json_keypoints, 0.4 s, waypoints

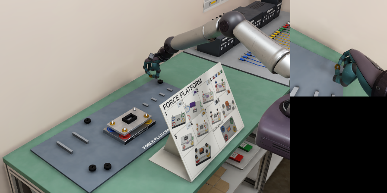R 803 -151 68, 3 -1 -100, 98 -18 3, 9, tips 18 27 107, 19 60 109, 7 44 64, -9 41 58, -21 40 52. Base. Camera -166 1122 951, 53 -67 -53, -78 -62 1
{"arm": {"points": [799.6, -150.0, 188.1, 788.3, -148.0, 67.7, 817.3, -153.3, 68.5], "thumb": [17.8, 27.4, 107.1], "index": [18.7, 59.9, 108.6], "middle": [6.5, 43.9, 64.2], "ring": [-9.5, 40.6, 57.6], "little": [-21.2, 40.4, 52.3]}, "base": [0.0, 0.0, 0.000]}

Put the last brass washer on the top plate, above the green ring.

{"arm": {"points": [758.1, -53.1, 203.4, 751.0, -52.0, 83.2, 770.6, -55.5, 83.7], "thumb": [16.8, 30.4, 105.1], "index": [19.6, 53.9, 105.8], "middle": [6.5, 44.9, 62.5], "ring": [-10.5, 41.5, 56.8], "little": [-21.2, 41.5, 51.5]}}
